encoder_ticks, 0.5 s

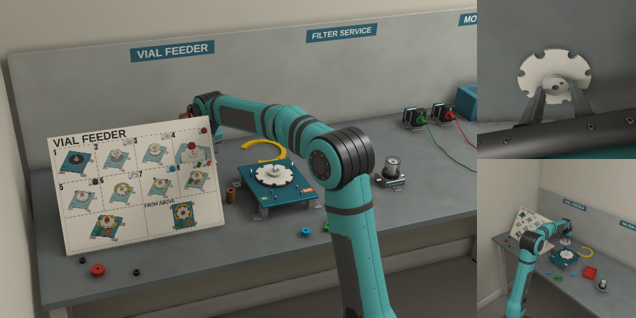R joints 19 17 90 0 55 0, 842 -266 19, 29 -10 -95, 32 95 0, 37. Camera -206 934 1012, 51 -68 -53, -79 -61 2
2261,2237,3068,2046,2678,2049,37

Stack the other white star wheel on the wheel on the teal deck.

2282,2206,3053,2112,2716,1849,27
